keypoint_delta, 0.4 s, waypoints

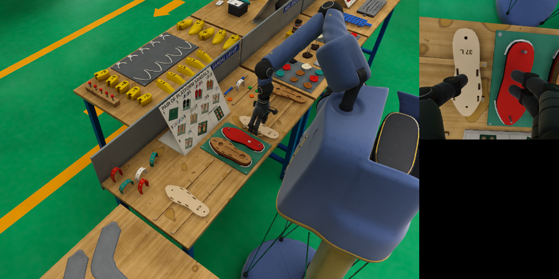R 271 1398 1352, -1 100 -1, -59 -1 -81, 77, tips 0 -51 176, 15 49 178, -15 49 178. Base. Camera 1484, 0 74 67, 100 0 0

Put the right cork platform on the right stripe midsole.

R588498615501500500501502501t500500501i500501501m500500500 B500500500
